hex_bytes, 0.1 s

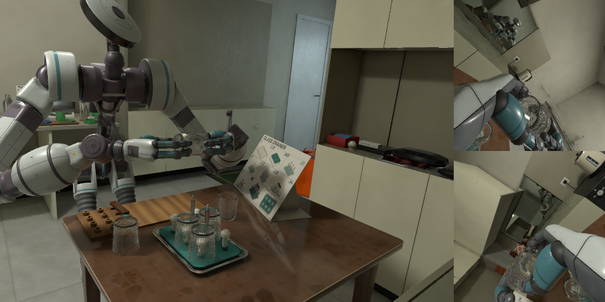R -130 239 998, 85 -3 53, 53 0 -85, 64, tips 21 16 153, 34 99 155, 9 100 154. L -73 238 1036, -84 0 -54, -54 -1 84, 102, tips 21 3 153, 34 -119 155, 9 -119 155. Base. Camera 572, 2 24 97, 100 -7 0

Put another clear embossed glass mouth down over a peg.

8967FE7DF80080080096F80080080080080080080080080080580178480080080024B800800800800800800800800800800800800
